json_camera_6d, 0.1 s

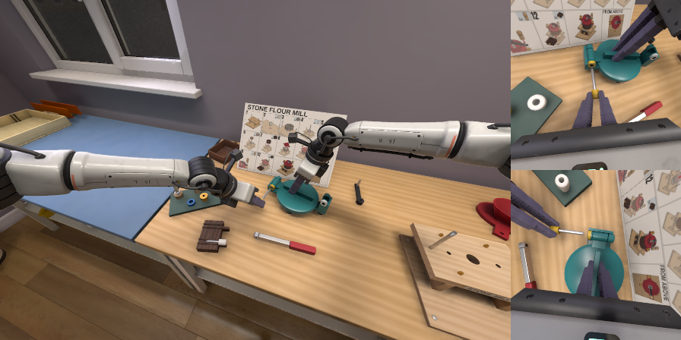R 138 69 614, -21 63 75, 55 -56 62, 13. L 11 111 578, 50 40 77, 79 13 -59, 15. Base. Camera 520, 0 -74 -67
{"right": {"position": [0.138, 0.069, 0.614], "rotation": [-0.807, -0.544, 0.231, 0.554, -0.558, 0.618], "gripper": 0.013}, "left": {"position": [0.011, 0.111, 0.578], "rotation": [0.341, -0.906, 0.251, 0.794, 0.135, -0.593], "gripper": 0.015}, "base": [0.000, 0.000, 0.000]}

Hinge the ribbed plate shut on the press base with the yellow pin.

{"right": {"position": [0.139, 0.067, 0.612], "rotation": [-0.807, -0.543, 0.233, 0.553, -0.557, 0.619], "gripper": 0.000}, "left": {"position": [0.013, 0.110, 0.579], "rotation": [0.352, -0.902, 0.251, 0.792, 0.144, -0.593], "gripper": 0.000}, "base": [0.000, 0.000, 0.000]}
